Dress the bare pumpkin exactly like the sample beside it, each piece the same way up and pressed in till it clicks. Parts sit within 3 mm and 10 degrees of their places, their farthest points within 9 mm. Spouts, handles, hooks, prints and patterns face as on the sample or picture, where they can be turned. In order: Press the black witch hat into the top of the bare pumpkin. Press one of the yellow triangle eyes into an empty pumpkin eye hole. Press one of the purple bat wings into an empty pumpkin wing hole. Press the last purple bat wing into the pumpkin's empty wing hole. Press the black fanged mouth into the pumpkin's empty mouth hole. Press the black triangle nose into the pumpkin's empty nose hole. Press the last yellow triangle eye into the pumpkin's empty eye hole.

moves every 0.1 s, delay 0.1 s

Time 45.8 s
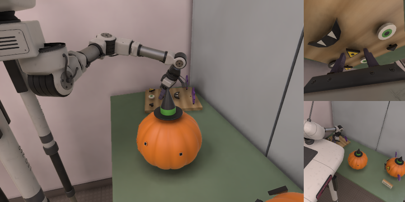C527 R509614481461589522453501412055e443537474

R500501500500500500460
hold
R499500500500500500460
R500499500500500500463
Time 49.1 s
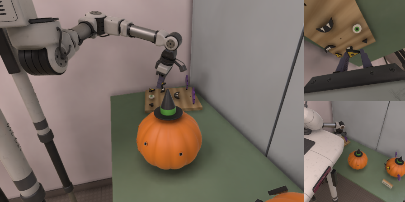C527 R505589461475593526463515408035e436514475

R488486449504492487500e495494500
R488487450504492487500
R488487450504492488500
R488487450504493488500
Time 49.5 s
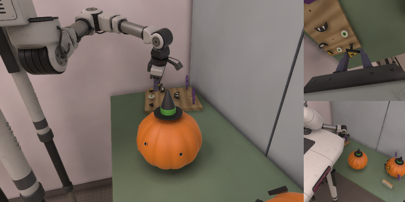C527 R501583440489595530477527407035e433510475

R488488450505493488500
R488489450505492488500
R488489450505492488500
R488490450504492488500
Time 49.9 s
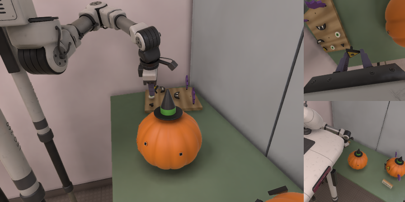C527 R497578419503593537493537408035e441504471

R487491450504492488500e548489473
R487492451504492488500e553489465
R489493450505493488500e559488454
R489494450505493488500
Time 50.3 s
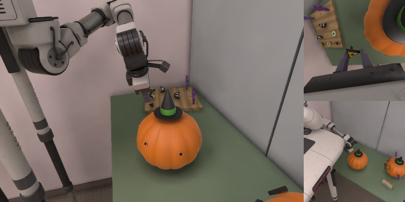C527 R492573396517588545512544411035e467498456

R488496450505492488500
R487498451504492488500
R487500450504493489500
R488504450504493489500e539501418
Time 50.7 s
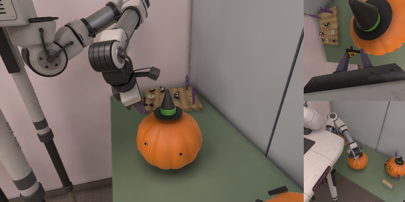C527 R488572377526581552526546415035e485494435

R488508450504493489500e532507416
R488513451504494490500e524512418
R489518453503495491500e516517422
R490525458502496493500e509519432
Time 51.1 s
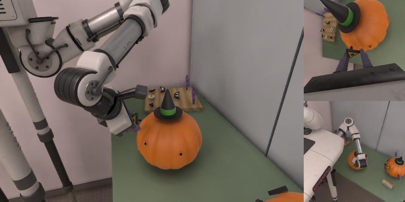C527 R482577354533573561542546422035e501498393

R494528466501497495500e500509442
R500524483e497502467
R506516497500499499500
R506509503
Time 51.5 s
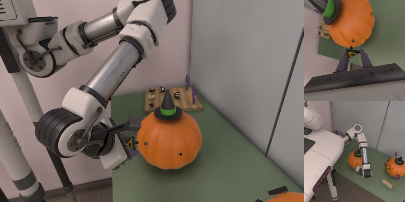C527 R482587345535570563547545424035e501501378

hold
hold
hold
hold
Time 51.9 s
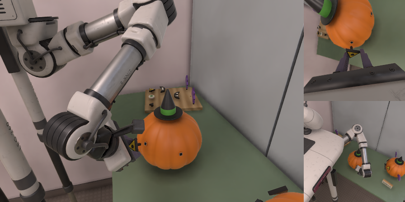C527 R483588346534570563547545424035e502501378

hold
R500499501
hold
hold
hold
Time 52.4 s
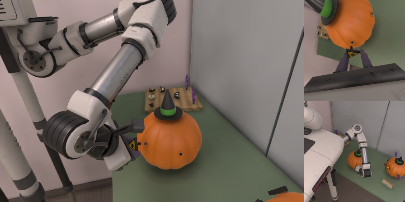C527 R483588346534570563547545424035e502501379

R505504501
R509506503501500499500
R508506504
R504503503501500500500
R503502503
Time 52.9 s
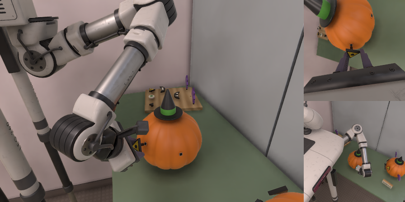C527 R485590347535569564547546425035e502502379

R504502504
R506504506
R507505507
R509506509
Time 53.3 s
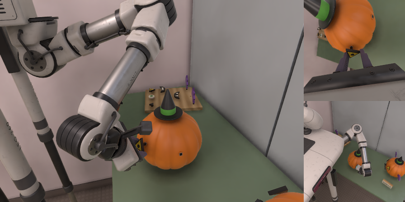C527 R487590349535569564547546425035e502502381

R509506509
R510506509
R510507509
R506505506
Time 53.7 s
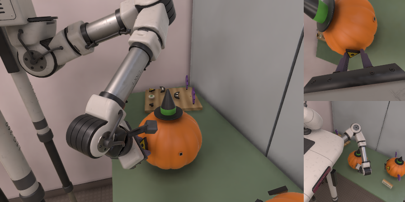C527 R490592352534569564547546425035e502502384

hold
hold
R502502502
R499500499500500500513
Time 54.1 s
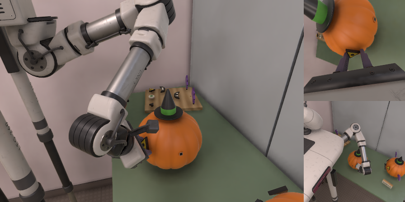C527 R490592352534569564547546425035e502502385

hold
R499500499
R499500499500500499500
hold
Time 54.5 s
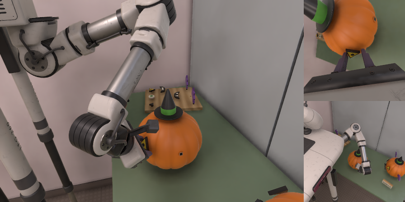C527 R490592352534569563547546424048e502502384

hold
hold
hold
R494496494
R487489490
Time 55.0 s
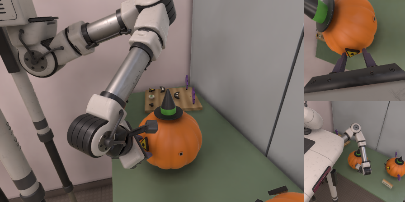C527 R489592351535569563547546424048e502502384

R484476496497496500500
R487465509494491499497
R493460523491487498500
R498462532490485498500e483470561
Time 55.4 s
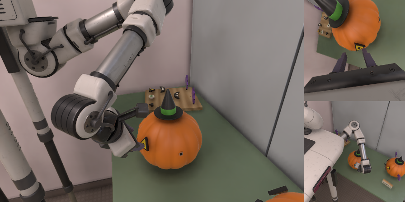C527 R484581351531573561553541426048e500496386

R503466539491485498500e484488575
R507471543491485498500e479496580
R511477546491486498500e470495580
R514481547491486498497e461494576
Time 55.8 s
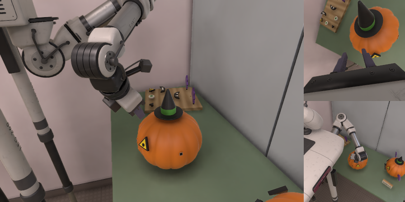C527 R485567368521581556569528434045e492489415

R515486548492487498500e456500571
R517490549493488498500
R519494549493489498500
R520496549493490498500
